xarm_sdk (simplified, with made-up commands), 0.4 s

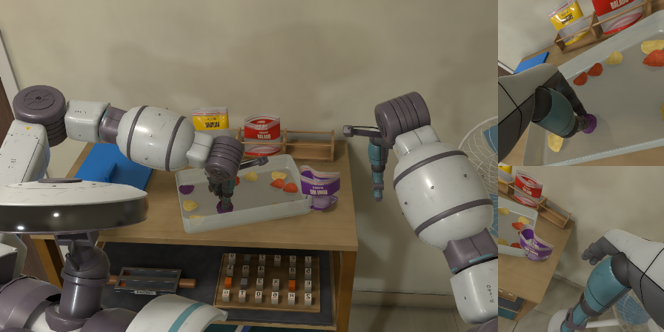R 741 -373 227, 0 0 -100, 98 20 0, 119, tips 21 -14 152, 30 130 154, 6 130 155. L 735 34 39, -2 -2 -100, -71 -70 2, 0, tips 22 -48 153, 25 -68 154, 9 -54 83. Camera -256 -485 947, 75 33 -58, 38 -93 -4
right.set_servo_cartesian([740.9, -372.7, 227.2, 180.0, 0.2, 101.6])
right.set_gripper_position(850)
right.move_thumb(21.4, -13.6, 151.9)
right.move_index(29.9, 129.6, 153.6)
right.move_middle(5.8, 130.3, 154.5)
left.set_servo_cartesian([735.0, 34.2, 39.4, 178.7, 0.0, -45.3])
left.set_gripper_position(0)
left.move_thumb(21.6, -48.5, 153.1)
left.move_index(25.0, -67.6, 154.3)
left.move_middle(8.9, -54.5, 83.4)

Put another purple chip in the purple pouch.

right.set_servo_cartesian([740.8, -372.7, 227.4, 180.0, 0.2, 101.6])
right.move_thumb(21.2, -13.5, 151.9)
right.move_index(30.0, 129.5, 153.6)
right.move_middle(5.7, 130.2, 154.5)
left.set_servo_cartesian([735.5, 33.7, 103.6, 178.8, 0.0, -45.3])
left.move_thumb(22.3, -51.4, 152.0)
left.move_index(25.3, -65.1, 153.7)
left.move_middle(8.9, -55.5, 81.7)
